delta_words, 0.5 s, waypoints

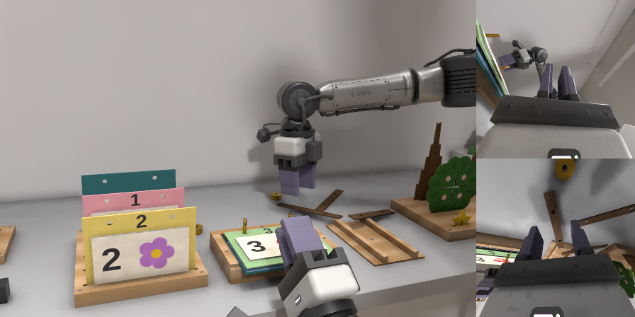R 133 286 797, 9 99 -7, 65 0 76, 50. L 81 237 486, -27 -57 77, 19 -82 -54, 13. Base. Camera 343, 1 28 96, 100 -4 0

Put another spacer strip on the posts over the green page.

R right 9 down 39 near 9 tipaway 0 close 14 L right 0 B500500500
